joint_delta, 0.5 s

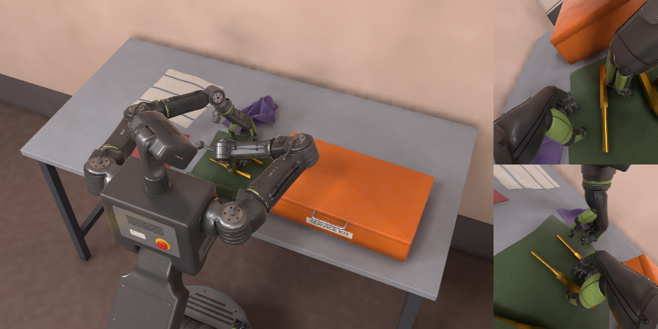R joints 97 18 -114 113 48 -74 107, 455 -17 15, 1 0 -100, 100 1 1, 32, tips 15 24 124, 21 71 126, 4 71 126, -12 72 122, -27 72 110. L joints 79 16 -84 56 102 -59 -36, 592 20 17, -7 2 -100, -34 94 5, 35, tips 15 -21 125, 21 -72 125, 4 -71 125, -12 -72 121, -28 -75 109. Torso joints 337. Base. Camera -781 -661 1562, 61 29 -74, 41 -91 -2

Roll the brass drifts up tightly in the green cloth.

R496502499498502506498488t501510498i500494498m500496499r500492500l500494500 L500500500500500500500501t500500500i500501500m500499500r500500500l500500500 B500500500
